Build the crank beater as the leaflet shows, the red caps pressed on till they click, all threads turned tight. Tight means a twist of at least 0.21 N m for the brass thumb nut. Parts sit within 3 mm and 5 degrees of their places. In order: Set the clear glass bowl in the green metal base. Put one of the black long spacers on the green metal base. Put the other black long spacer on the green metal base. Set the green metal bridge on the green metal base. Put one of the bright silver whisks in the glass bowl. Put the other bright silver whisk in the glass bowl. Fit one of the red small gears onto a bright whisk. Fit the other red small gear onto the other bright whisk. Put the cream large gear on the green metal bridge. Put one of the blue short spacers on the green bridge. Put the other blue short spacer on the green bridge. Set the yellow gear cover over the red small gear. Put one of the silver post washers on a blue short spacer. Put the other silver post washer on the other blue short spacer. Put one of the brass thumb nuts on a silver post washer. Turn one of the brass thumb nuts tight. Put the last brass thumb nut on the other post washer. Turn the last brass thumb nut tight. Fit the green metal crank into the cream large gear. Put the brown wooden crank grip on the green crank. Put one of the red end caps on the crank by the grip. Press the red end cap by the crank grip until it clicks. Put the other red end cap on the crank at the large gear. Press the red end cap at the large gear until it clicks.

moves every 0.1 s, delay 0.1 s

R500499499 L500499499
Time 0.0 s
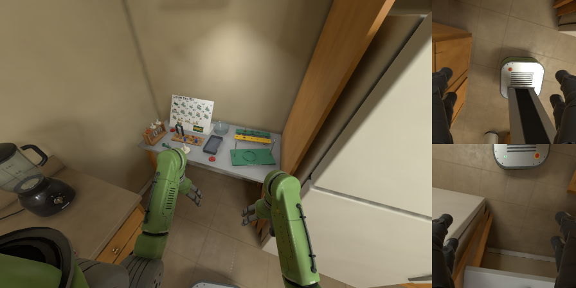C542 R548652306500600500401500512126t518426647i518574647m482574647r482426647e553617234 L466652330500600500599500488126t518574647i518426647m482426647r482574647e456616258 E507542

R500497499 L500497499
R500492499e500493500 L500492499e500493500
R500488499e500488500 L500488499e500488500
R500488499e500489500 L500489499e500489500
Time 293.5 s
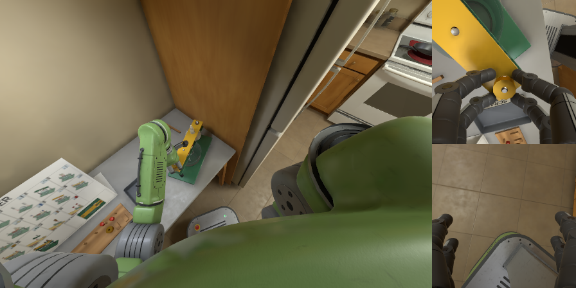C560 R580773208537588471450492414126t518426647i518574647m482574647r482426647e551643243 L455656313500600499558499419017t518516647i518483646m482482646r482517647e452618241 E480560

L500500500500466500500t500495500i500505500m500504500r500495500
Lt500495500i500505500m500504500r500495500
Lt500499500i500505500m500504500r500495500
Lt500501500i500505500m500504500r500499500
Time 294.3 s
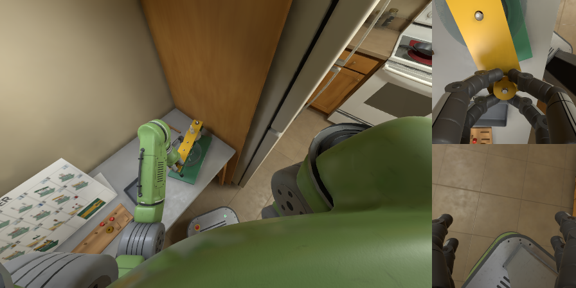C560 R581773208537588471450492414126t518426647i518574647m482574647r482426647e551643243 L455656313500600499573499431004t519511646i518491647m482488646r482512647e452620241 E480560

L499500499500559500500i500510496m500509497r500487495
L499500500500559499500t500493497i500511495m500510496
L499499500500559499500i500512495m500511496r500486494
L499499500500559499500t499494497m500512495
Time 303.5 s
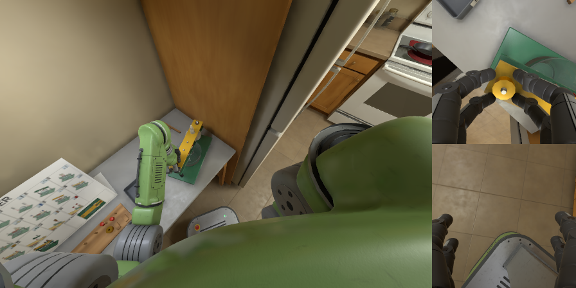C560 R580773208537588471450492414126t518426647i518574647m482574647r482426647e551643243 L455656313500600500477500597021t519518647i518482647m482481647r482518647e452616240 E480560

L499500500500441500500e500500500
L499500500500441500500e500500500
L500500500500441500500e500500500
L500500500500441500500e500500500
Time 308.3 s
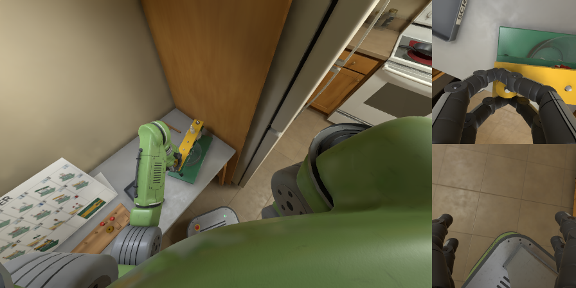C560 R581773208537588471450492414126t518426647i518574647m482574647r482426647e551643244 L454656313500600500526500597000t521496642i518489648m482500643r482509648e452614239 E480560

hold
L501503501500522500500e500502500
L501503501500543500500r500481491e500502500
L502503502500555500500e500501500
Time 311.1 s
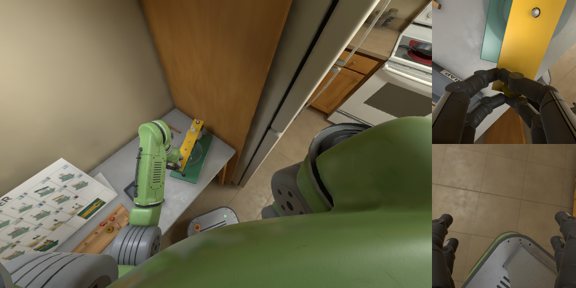C560 R581773208537588471450492414126t518426647i518574647m482574647r482426647e551643243 L454656313499600500600501503000t521499642i518490648m482494645r482505647e452613239 E480560

L502500501500465500500t499519504i500491499m500489501r500516501
Lt499517504r500519503
Lt498516504r500521505
Lt498515503r500521505
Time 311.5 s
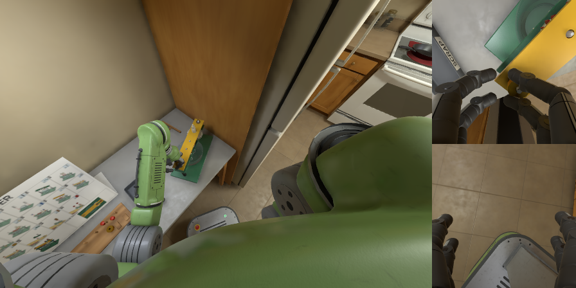C560 R581773209537588471450492414126t518426647i518574647m482574647r482426647e552643244 L454655313500600500591500541015t520513644i518482646m482482646r482508642e453616240 E480560

Lt498515503r500522505
Lt497515503r500523505
L505501505t497514504r500524506
Lt497514504r500524506
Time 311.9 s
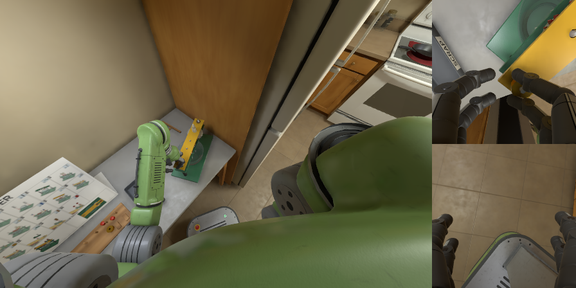C560 R581773209537588471450492414126t518426647i518574647m482574647r482426647e552643244 L454655313500600500591501541020t520517645i518481647m482482647r482513643e453615240 E480560

Lr500525506
Lt496513503r500525506
Lr500525505
Lr500525505
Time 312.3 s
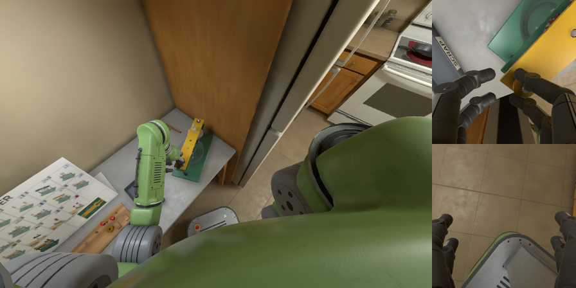C560 R581773209537588471450492414126t518426647i518574647m482574647r482426647e552643245 L454655313500600500591500541023t519520647i518481647m482482647r482516645e453615241 E480560

Lt496511502r500526505
Lt496510502
Lt496509502r500525505
Lt495508501
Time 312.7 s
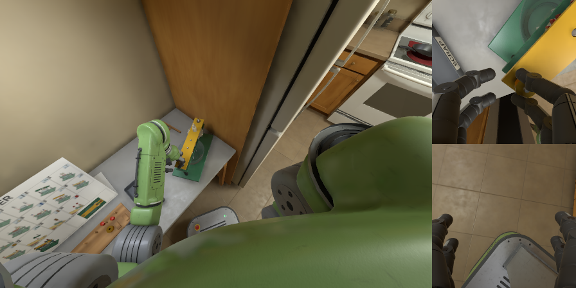C560 R581773209537588471450492414126t518426647i518574647m482574647r482426647e552643244 L454655313500600500591500541025t519522647i518481647m482482647r482518646e453615241 E480560

Lt495507501r500525504
Lt495505501r500524504
hold
Lt495503500
Lt495502500
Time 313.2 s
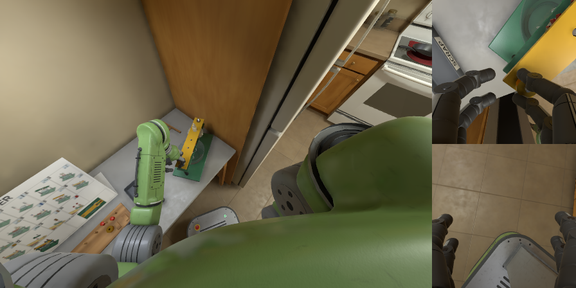C560 R581773209537588471450492414126t518426647i518574647m482574647r482426647e552643244 L454655313500600500591500541027t519524648i518481647m482482647r482520647e452615241 E480560

Lt495501499r500522503
Lt495500499
Lt495499499r500521503
Lt497498499i500501499m500501499r500511502
Lt499493498i500507498m500506498r500495499
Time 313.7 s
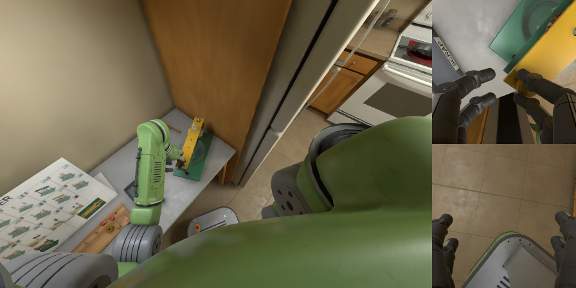C560 R581773209537588471450492414126t518426647i518574647m482574647r482426647e551643244 L454655313500600500591500541026t519523647i518481646m482482647r482521647e452615240 E480560

L502503502t500490497i500511496m500511496r500488496
L500495502t500490497i500512496m500512496r500486495
L499485501500498501500m500508497
L501483501500495500500t500500499i500499500m500499500r500498500
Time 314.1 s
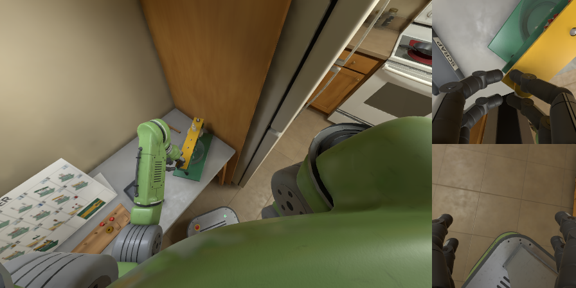C560 R580773208537588471450492414126t518426647i518574647m482574647r482426647e551643243 L454653313500600500591500541004t518513644i518492643m482493643r482509643e452615240 E480560

L504489500500490500500t500509502i500488503m500488503r500510503
L505495500500485500500t500514503i500481504m500482504r500517504
L506498501500482500500i500484503m500484503r500516503
L506500502500481500500t500506501
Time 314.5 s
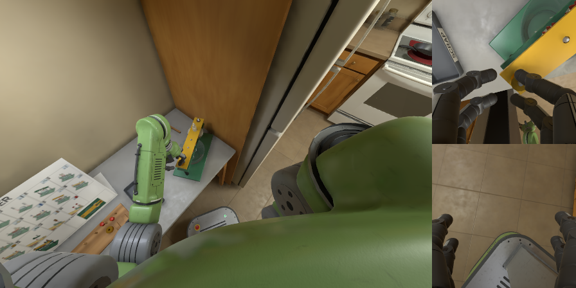C560 R581773208537588471450492414126t518426647i518574647m482574647r482426647e551643243 L456649313500600500584500555027t518523646i518480645m482480646r482520646e452612241 E480560

L506501502500481500500i500496501
L506500502500481500500
L507501502500481500500
L507501501500481500500
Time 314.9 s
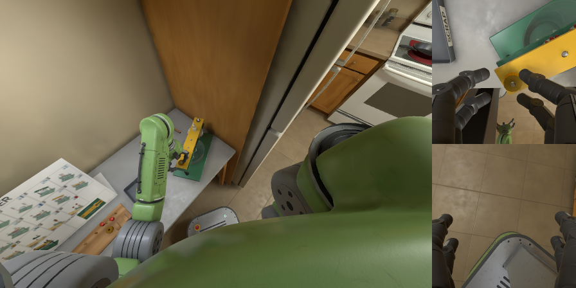C560 R580773208537588471450492414126t518426647i518574647m482574647r482426647e551643243 L459649314500600499566501575036t518526647i518474647m482474646r482526647e453613242 E480560

L507501501500481500500e501500502
L506500501500481500500e501499502
L506500502500481500500e501500502
L506500502500481500500e501500502
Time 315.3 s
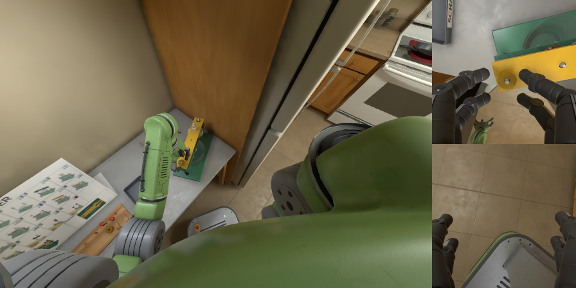C560 R580773208537588471450492414126t518426647i518574647m482574647r482426647e551643243 L461650315500600499543501590037t518526647i518474647m482474646r482526647e453614243 E480560

L507501502500481500500e501499501
L507501501500481500500e501499501
L506501501500481500500e501500501
L506500502500480500500e501500502
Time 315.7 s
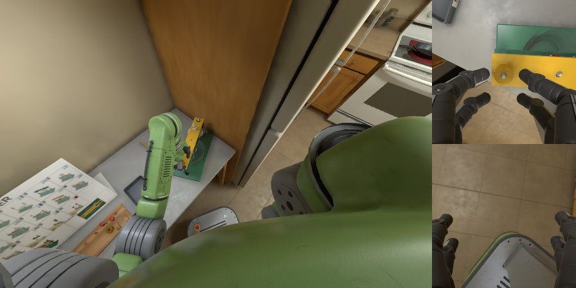C560 R580773208537588471450492414126t518426647i518574647m482574647r482426647e551643243 L464650315500600499517501599037t518526647i518474647m482474646r482526647e454614244 E480560

L506500502500481500500e501501502
L504500501500488500500
L501500500500495500500
hold
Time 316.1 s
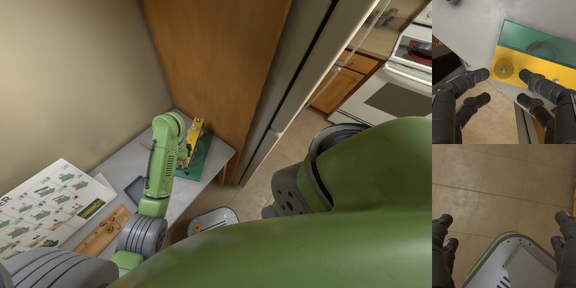C560 R580773208537588471450492414126t518426647i518574647m482574647r482426647e551643243 L466650316500600499496501600037t518526647i518474647m482474646r482526647e454614245 E480560

hold
L500507499501501500500
L500513499e499508494
L499515499501501499500e499506494
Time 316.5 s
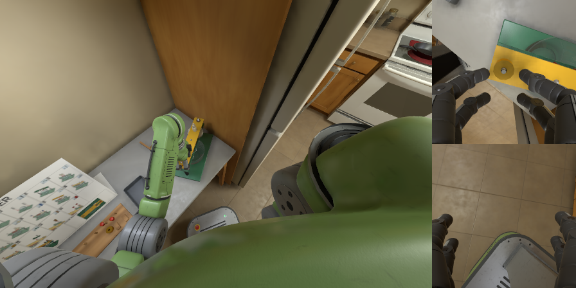C560 R580773208537588471450492414126t518426647i518574647m482574647r482426647e551643243 L466652316500600500496500600037t518526647i518474647m482474646r482526647e454615245 E480560

L499511499e499503496
L500506499
hold
hold
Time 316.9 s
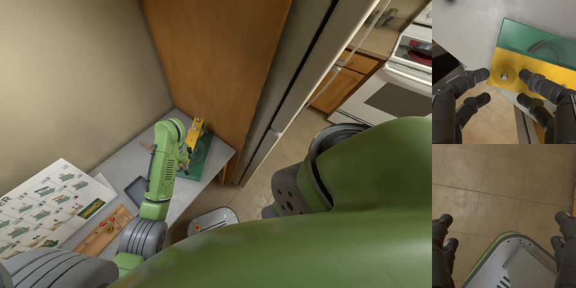C560 R580773208537588471450492414126t518426647i518574647m482574647r482426647e551643243 L466656316500600500496500600037t518526647i518474647m482474646r482526647e454617243 E480560

Lt500497500i500503500m500502500r500497500
Lt500495500i500505500m500504500r500495500
Lt500495500i500505500r500495500
Lt500495500i500505500m500504500r500495500
Lt500495500i500505500m500504500r500495500
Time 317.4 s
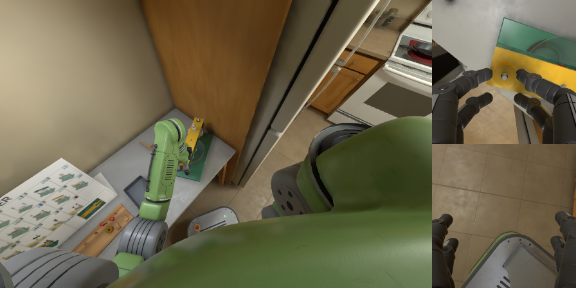C560 R580773208537588471450492414126t518426647i518574647m482574647r482426647e551643243 L466656316500600501497499600027t518521647i518478647m482477646r482522647e454617243 E480560

Lt500499500i500505500m500504500r500495500
Lt500500499i500500499m500504500r500495500
Li500500499m500504500r500495500
Lm500504500r500495500
